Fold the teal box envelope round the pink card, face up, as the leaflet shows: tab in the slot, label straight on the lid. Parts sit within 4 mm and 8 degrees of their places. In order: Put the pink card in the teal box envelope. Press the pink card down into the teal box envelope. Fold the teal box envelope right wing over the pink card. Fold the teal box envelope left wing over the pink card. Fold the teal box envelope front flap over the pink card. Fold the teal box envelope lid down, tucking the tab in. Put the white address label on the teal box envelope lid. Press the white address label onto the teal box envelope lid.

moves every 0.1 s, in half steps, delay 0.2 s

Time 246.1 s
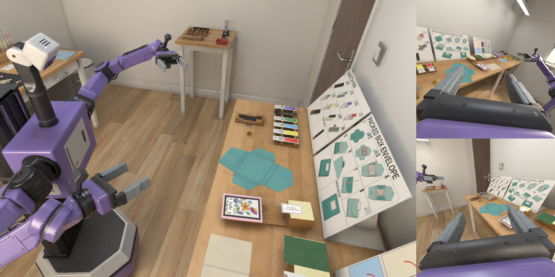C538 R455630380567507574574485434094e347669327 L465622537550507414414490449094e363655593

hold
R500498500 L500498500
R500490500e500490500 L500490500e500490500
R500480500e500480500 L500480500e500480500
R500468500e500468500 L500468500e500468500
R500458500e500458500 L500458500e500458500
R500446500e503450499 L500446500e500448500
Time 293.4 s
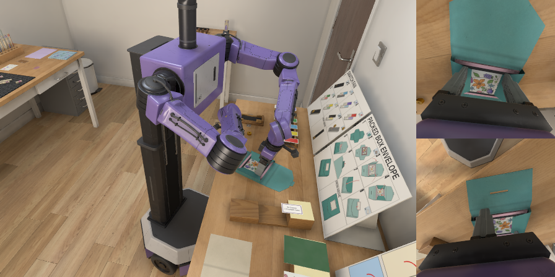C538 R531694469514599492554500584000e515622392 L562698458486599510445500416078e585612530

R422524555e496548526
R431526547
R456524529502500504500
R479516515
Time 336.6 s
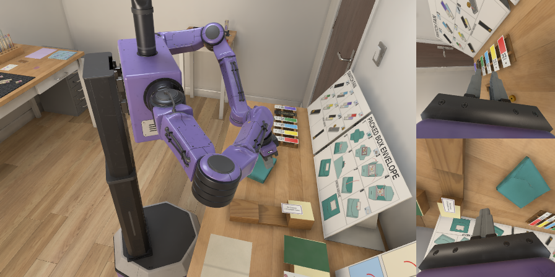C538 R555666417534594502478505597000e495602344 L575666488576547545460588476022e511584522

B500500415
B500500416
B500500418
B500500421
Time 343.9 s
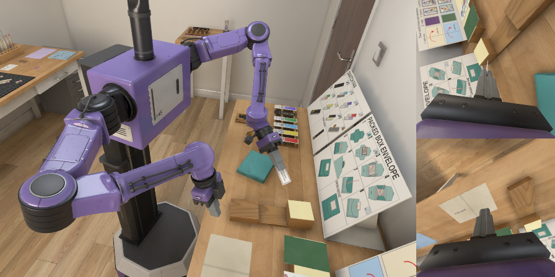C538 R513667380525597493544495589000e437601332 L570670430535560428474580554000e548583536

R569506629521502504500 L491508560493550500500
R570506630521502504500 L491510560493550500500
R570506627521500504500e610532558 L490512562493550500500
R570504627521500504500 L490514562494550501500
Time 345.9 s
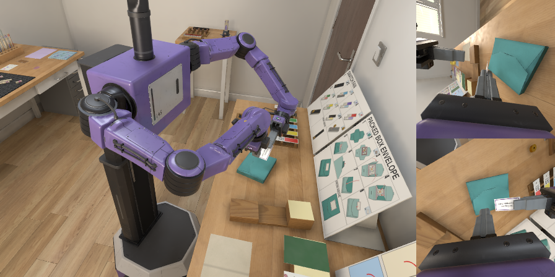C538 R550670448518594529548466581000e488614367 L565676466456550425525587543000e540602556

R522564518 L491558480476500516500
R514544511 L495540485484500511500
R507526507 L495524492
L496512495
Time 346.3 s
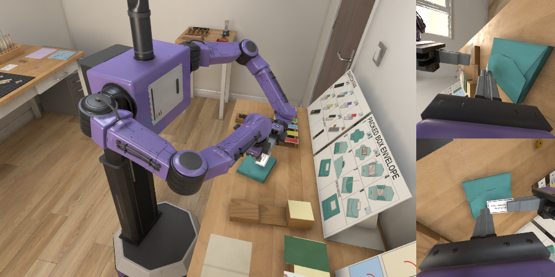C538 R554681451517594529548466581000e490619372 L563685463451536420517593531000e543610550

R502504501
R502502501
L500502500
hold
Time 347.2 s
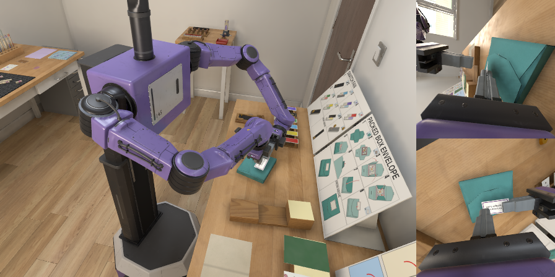C538 R555683452518594529548466581000e490620373 L563687462451534420517594530000e544612549

R534544533 L506516499506496499514
R522536521 L504512500
R513530510 L502508501
R503526502 L502506501501500498500
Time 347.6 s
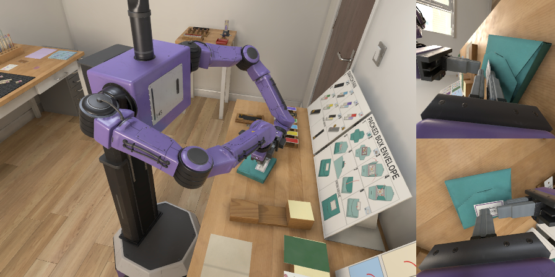C538 R560689457517594529547466581000e493623382 L564690462453537420517593533014e544612548

R502524501e495520509
R500522500
R500522500
hold
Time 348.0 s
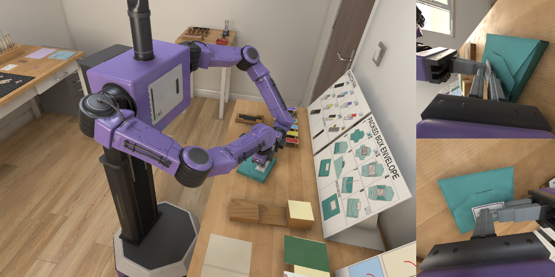C538 R561694457518594529547466581000e492626383 L564691462453538420518593533014e544613548

hold
hold
L502500501
hold
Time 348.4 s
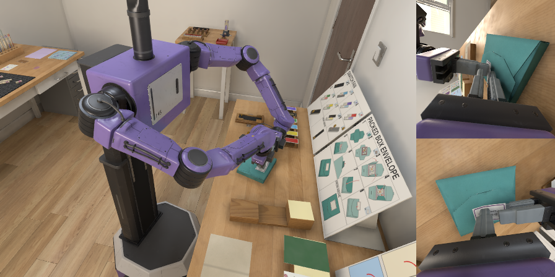C538 R561694457518594530547465581000e492627384 L564691462453538420518593533014e544613548

hold
hold
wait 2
L503500499
hold
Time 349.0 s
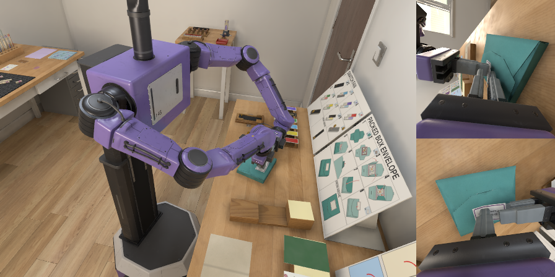C538 R561694457518594530547465581000e492627384 L564690462453538420518593533014e544613548

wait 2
L506500506
L508500514
L515498526
L520496536
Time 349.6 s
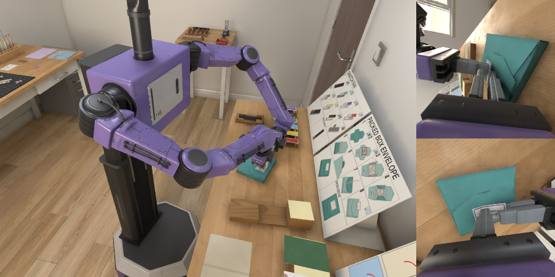C538 R561694457518594530547465581000e492627384 L564690463453538420518593533014e544613548

L529490548
L536480560
R500498500 L541462570
R501490503 L545442575
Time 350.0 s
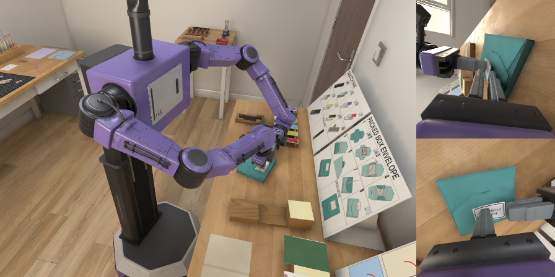C538 R561694457518594530547465581000e492627384 L567690469453538420518593533014e543612550

R512488522 L540426572
R523490540 L536416564500500500526
R521504539 L527418552
R513516525 L521428539
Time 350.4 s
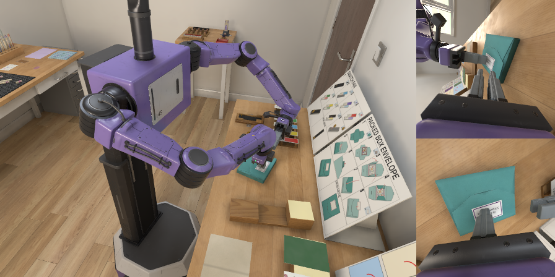C538 R562693459518594529547466581000e493626386 L575681480454538420518593533014e541607555

R505518510 L512452522
R502510501
R501496498 L502490501
R498478496
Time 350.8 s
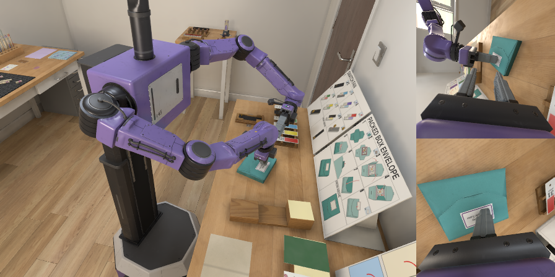C538 R564694463518594529547466581000e494626391 L578670486454538420518593533040e539604559

R487446480
R473416464500500500540
R462410451
R456418445
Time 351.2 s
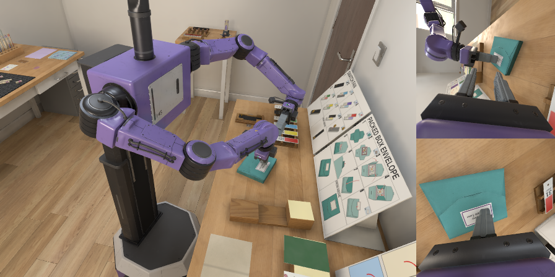C538 R563688461518594529547466581007e494623386 L578669486454537420517593533040e539604559

R454428446
R455434447e476472429
R460444454
R469454462
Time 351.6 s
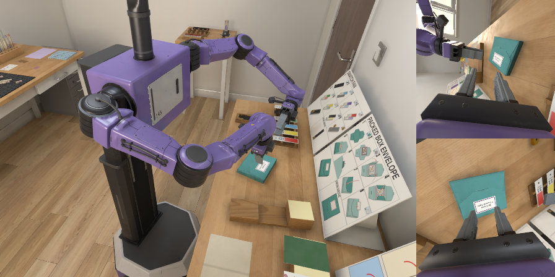C538 R556677454518594530547465581040e491617373 L578669486454538420518593533040e539604559

R478470475
hold
hold
hold
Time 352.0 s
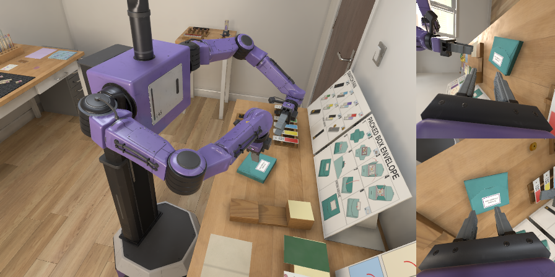C538 R551670448518594530547465581040e488614367 L578669486454538420518593533040e539604559

hold
hold
hold
hold
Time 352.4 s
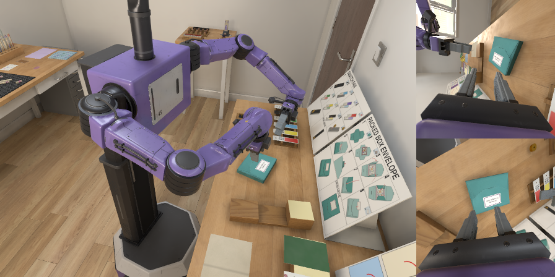C538 R551670448518594529547466581040e488614367 L578669486454538420518593533040e539604559

hold
hold
hold
hold
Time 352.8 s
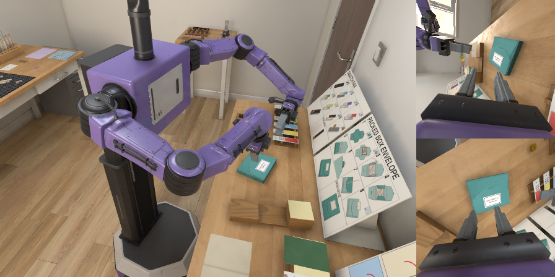C538 R551670448518594529547466581040e488614367 L578669486454538420518593533040e539604559

hold
hold
hold
hold
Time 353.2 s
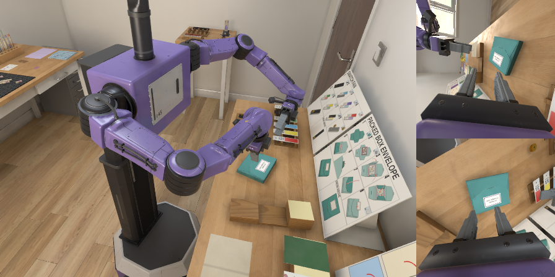C538 R551670448518594529547466581040e488614367 L578669486454538420518593533040e539604559

done
